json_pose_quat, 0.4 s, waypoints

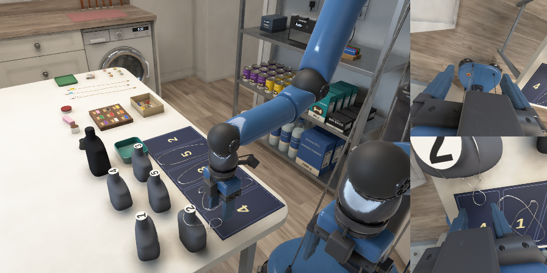R 514 -222 50, -1 0 -100, -9 -100 0, 48. L 549 97 181, 0 0 -100, 0 -100 0, 94. Base. Camera 921 184 651, -55 -64 -54, -76 65 1
{"right": {"position": [0.514, -0.222, 0.050], "rotation": [0.002, -0.999, 0.043, 0.004], "gripper": 0.048}, "left": {"position": [0.549, 0.097, 0.181], "rotation": [0.000, -1.000, 0.000, 0.000], "gripper": 0.094}, "base": [0.000, 0.000, 0.000]}

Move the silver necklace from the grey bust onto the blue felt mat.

{"right": {"position": [0.524, -0.222, 0.028], "rotation": [0.003, -0.999, 0.042, 0.000]}}
